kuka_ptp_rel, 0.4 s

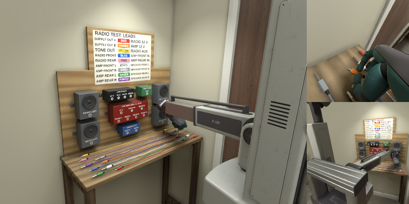R joints 7 83 288 -37 -96 144, 778 -221 896, 26 -26 -93, -79 -61 -5, 0, tips 18 38 104, 21 57 103, 7 32 69, -7 29 63, -17 31 56. Torso joints 679. Base. Camera -273 644 1419, 83 -50 -24, -51 -86 2

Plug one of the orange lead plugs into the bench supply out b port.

PTP_REL {A1 -5.75, A2 0.44, A3 -38.6, A4 -2.52, A5 4.92, A6 -6.39}
SET_thumb({thumb_x 0.6, thumb_y 1.6, thumb_z -1.1})
SET_index({index_x 0.7, index_y -1.6, index_z -1.4})
SET_middle({middle_x 0.0, middle_y 1.3, middle_z 1.5})
